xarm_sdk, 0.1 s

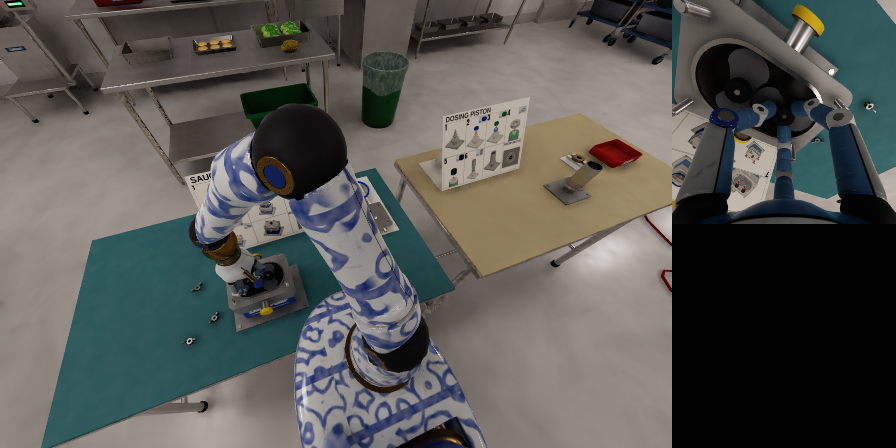R 350 265 152, 0 0 -100, -4 100 0, 21, tips 0 -18 146, 16 8 146, -16 9 146. Base. Head -20 54. Camera 8 126 809, 55 -20 -81, -34 -94 0
arm.set_servo_cartesian([349.9, 265.3, 151.9, -179.8, 0.0, -177.8])
arm.set_gripper_position(125)
arm.move_thumb(0.0, -18.5, 145.9)
arm.move_index(16.4, 8.4, 146.3)
arm.move_middle(-16.0, 9.4, 145.7)
base.move(0.0, 0.0, 0.0)
head.move(-20.1, 54.5)

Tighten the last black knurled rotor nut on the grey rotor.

arm.set_servo_cartesian([349.9, 265.4, 152.6, -179.8, 0.0, -204.5])
arm.set_gripper_position(36)
arm.move_thumb(0.0, -12.0, 143.4)
arm.move_index(6.0, 3.9, 141.3)
arm.move_middle(-7.2, 3.8, 141.0)
base.move(-0.2, -0.2, 0.0)
